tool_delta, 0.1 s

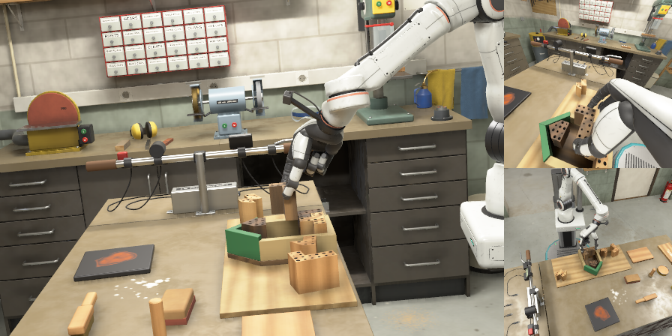R 45 412 1586, -46 89 0, 0 0 100, 55, tips 21 15 177, 21 118 178, 9 64 89, -14 61 79, -31 60 72. Base. Camera 584, -2 22 97, 100 9 0

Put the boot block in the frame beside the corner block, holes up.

R497500503500500500485t502534495i503466495m500500500r500500500l501500501 B500500500
